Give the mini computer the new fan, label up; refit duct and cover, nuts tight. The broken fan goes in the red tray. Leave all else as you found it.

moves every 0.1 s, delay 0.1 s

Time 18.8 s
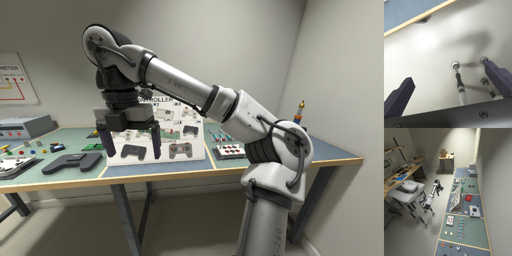C522 R465548319500600502600500493110e542533304 E507522

hold
R500499500
R500496500e500496500
R500492500e500492500
R500489500e500488500
R500486500e500485500
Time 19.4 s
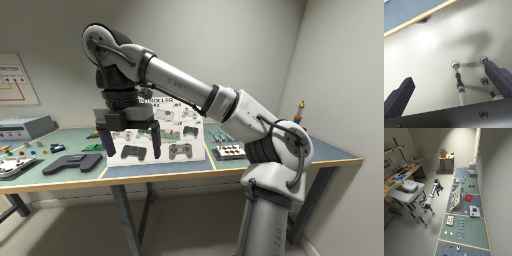C522 R465547319500600502600500493110e542532304 E507522

R500482500e500482500
R500478500e500479500
R500475500e499477500
R500474500e499476499
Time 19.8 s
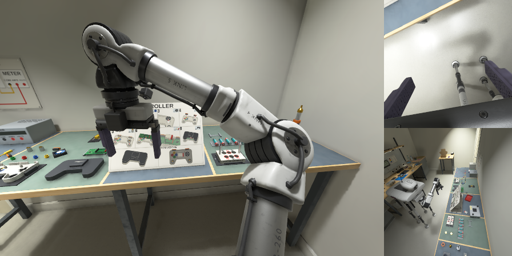C522 R465547319500600502600500493110e542532304 E507522

R500475500e499477499
R500478500e500478500
R500478500e500478500
R500478500e500478500
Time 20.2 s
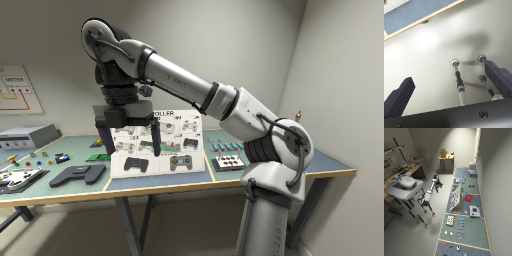C522 R465546319500600502600500493110e542532303 E507522

R500478500e500478500
R500480500e500479500
R500481500e500480500
R500481500e500480500
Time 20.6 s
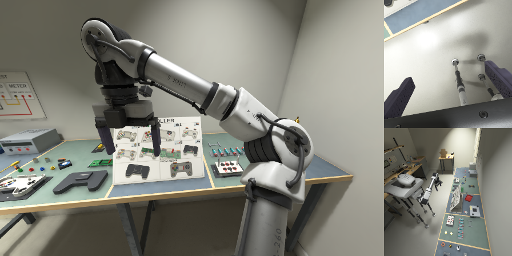C522 R465546319500600502600500493110e542532303 E507522

R500478500e500479500
R500478500e500479500
R500479500e500479500
R500480500e500479500
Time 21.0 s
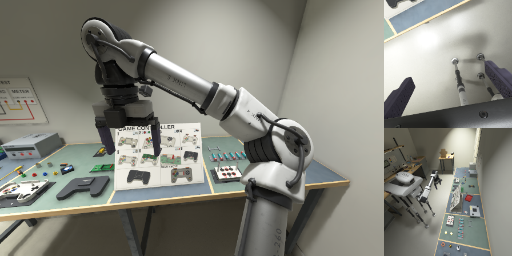C522 R465545319500600502600500493110e542532303 E507522

R500480500e500479500
R500480500e500480501
R500479500e500479500
R500479500e500479500
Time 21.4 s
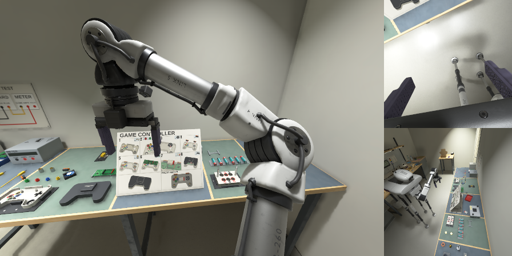C522 R465546319500600502600500493110e542532304 E507522

R500479500e500479500
R500480500e500479500
R500479500e500479500
R500479500e500479500
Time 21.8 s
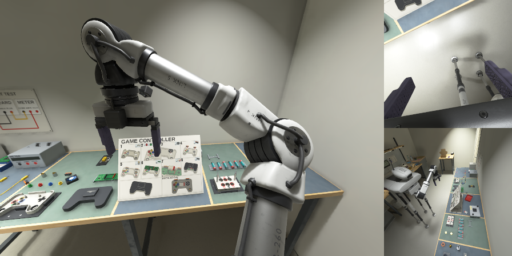C522 R465546319500600502600500493110e542532303 E507522

R500479500e500479500
R500479500e500479500
R500478500e500479500
R500479500e500479500
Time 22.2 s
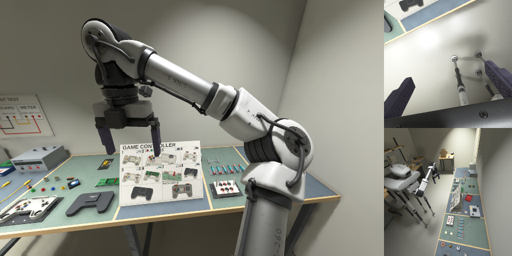C522 R465546319500600502600500493110e542531303 E507522

R500480500e500479500
R500480500e500479500
R500479500e500479500
R500479500e500479500
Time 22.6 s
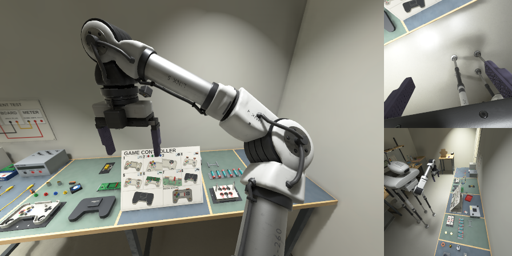C522 R465546319500600502600500493110e542532303 E507522

R500479500e500479500
R500479500e500479500
R500481500e500480501
R500483500e501481501
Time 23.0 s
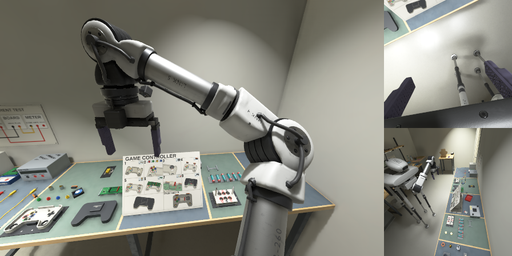C522 R465546319500600502600500493110e542532303 E507522

R500487500e502483501
R500491500e501488501
R500495500e500494500
hold
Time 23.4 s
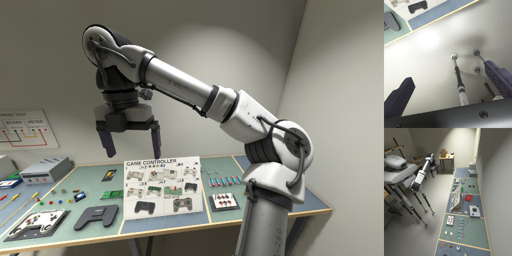C522 R465548319500600502600500493110e543533304 E507522

hold
B502500500
B509502500
R500499501 B521504500
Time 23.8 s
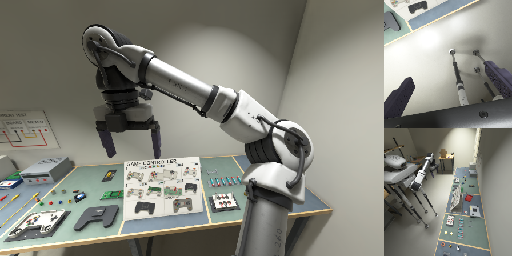C522 R465548319500600502600500493110e543533304 E507522

B534506500
B545508501
B554510501
B561511501
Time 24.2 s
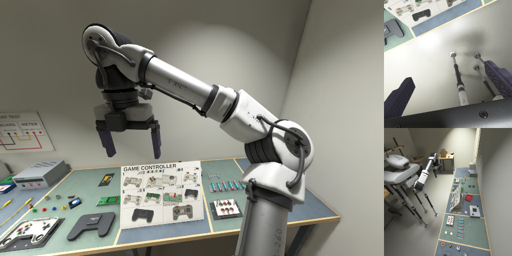C522 R465547319500600502600500493110e542532307 E507522

B565512500
B566512501
B565512501
B561511501
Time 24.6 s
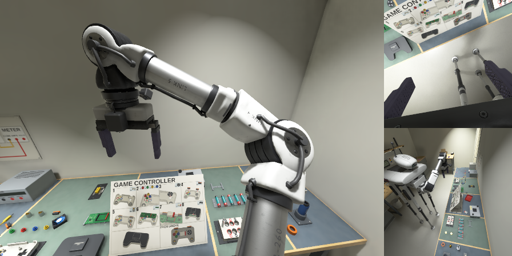C522 R465547319500600502600500493110e542532307 E507522

B555510500
B546509500
B536507500
B524505501
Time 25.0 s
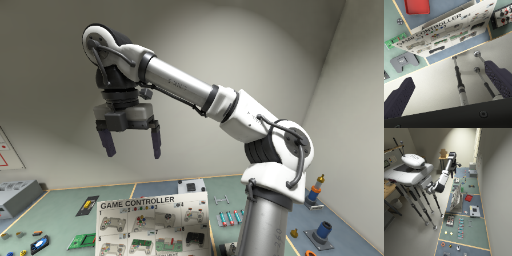C522 R465547319500600501600500493110e542532303 E507522

B511502501
hold
hold
hold
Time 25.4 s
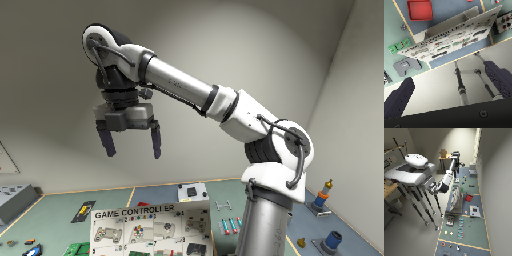C522 R465547319500600501600500493110e542532304 E507522

hold
hold
hold
hold
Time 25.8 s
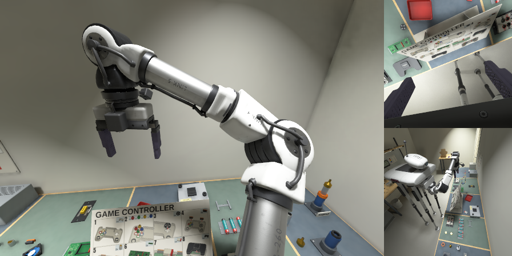C522 R465547319500600502600500493110e542532304 E507522

hold
E500501
E506515
E519542
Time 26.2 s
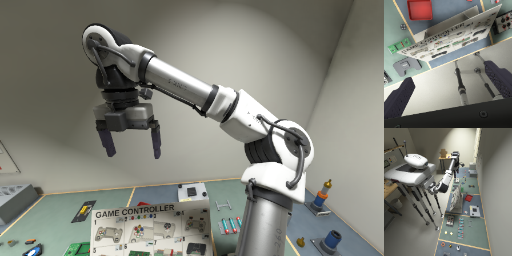C522 R465547319500600502600500493110e542532304 E507522

E534575
E544599
E546604
E538587
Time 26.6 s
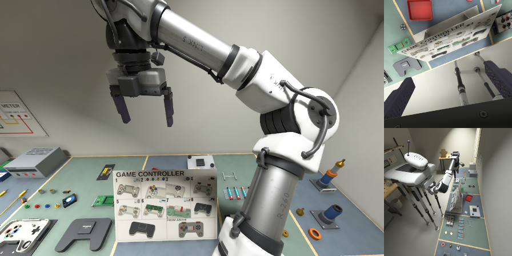C536 R475542324500600502598500482110e551527300 E513536

hold
hold
hold
hold
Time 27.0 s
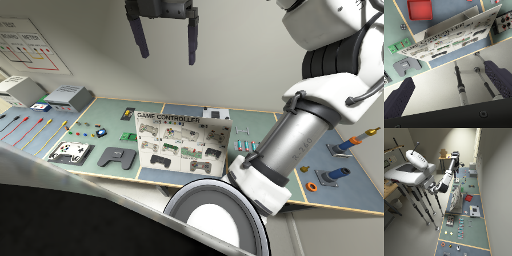C553 R488535330500600501595500469110e560520297 E520553

hold
hold
hold
R509510507500508500460
R520521515500516500460
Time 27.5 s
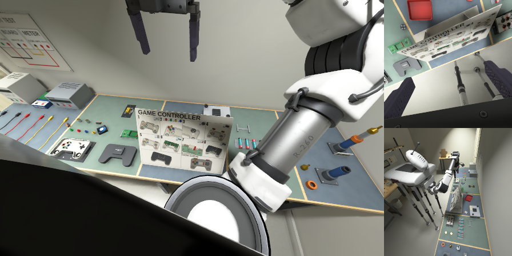C553 R488535330500600502595500468110e560520297 E521554

R529531522500523500460
R533536525500526500460
R535538526500528501460
R535538526500528500460
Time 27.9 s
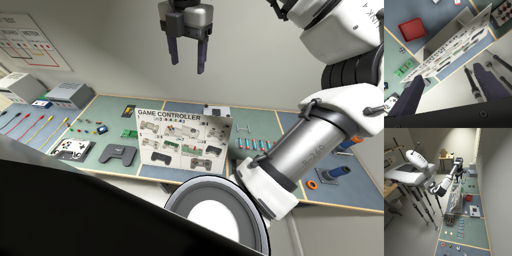C554 R501549339501600501579500439070e567524292 E521554

R535538527500528500473e516514491
R535537527500528500500e514514493
R535537527500528500500
R535537526501528500500
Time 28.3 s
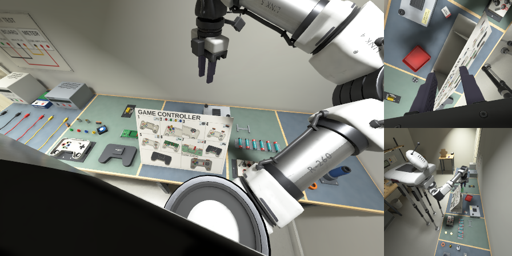C554 R515565350501600500548499412036e574530288 E521554

R535538526501529500500e511514497
R535538527501529500500e512526505
R535538527500528500500e511528507
R535538527500528500500e507522506
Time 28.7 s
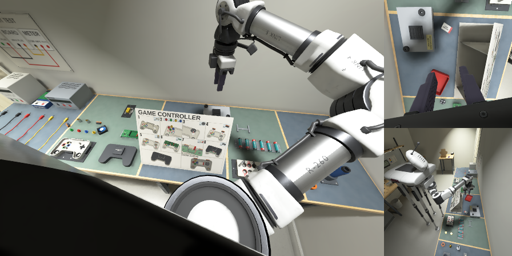C553 R530581362501600500508500400036e579537288 E521554

R534538526501528500500e505516504
R532540525501527500500e504517505
R529543523501526500500e504520507
R526546521500525500500e503521508
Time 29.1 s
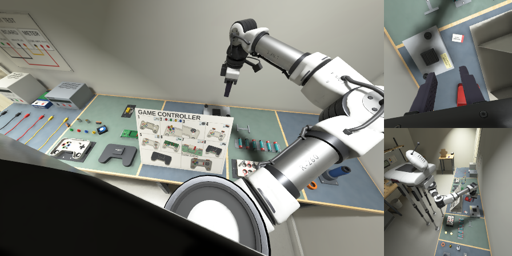C553 R544597372500600500469500405036e581545290 E521554

R522549517500523500500
R519550514501521500500e501516507
R514545511501517500500e500513506
R509539507501513500500
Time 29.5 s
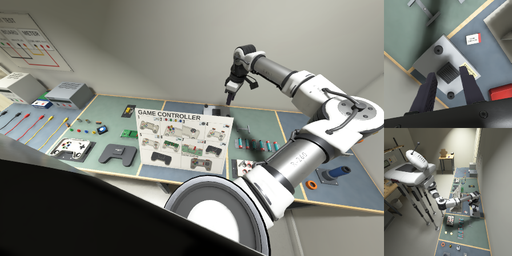C554 R553618379500600500440500420036e582554294 E521554

R505536505500510500500
R504535503500509500500
R503534502500508500500
R502531501501507500500
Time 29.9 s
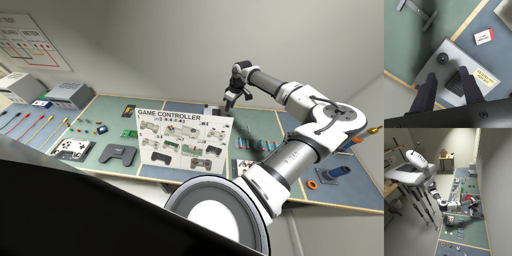C554 R556635381500600499428499431036e583562296 E521554

R500518501501504500500
R500507500
hold
hold
R504508501500502500500
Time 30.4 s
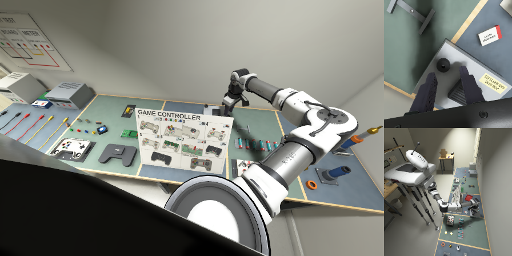C553 R556640381500600500425500434036e583564296 E521554

R507517501500503500500
R506522501500504500500
R502521500500504500500
R500513500
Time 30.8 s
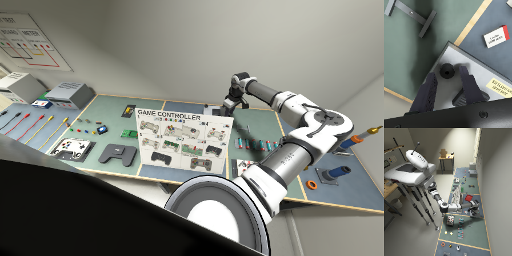C554 R558646381500600500423500436036e583567297 E521554

hold
R500500500
R500500500500500500477
hold
hold
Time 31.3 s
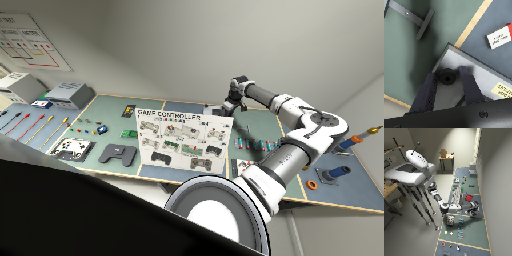C553 R558649381500600500421500438036e583568297 E521554

hold
hold
hold
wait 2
R500499500500475500500
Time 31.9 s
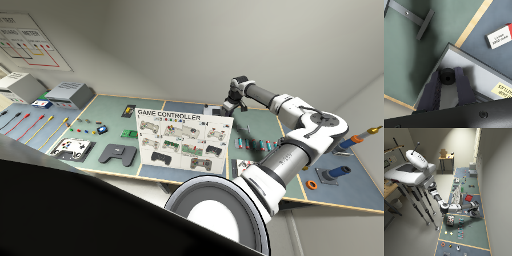C554 R558649381500600500421500438022e583568297 E521554

R500499500500450500500
R500499500500438500500
R500499500500438500500
R500499500500438500500
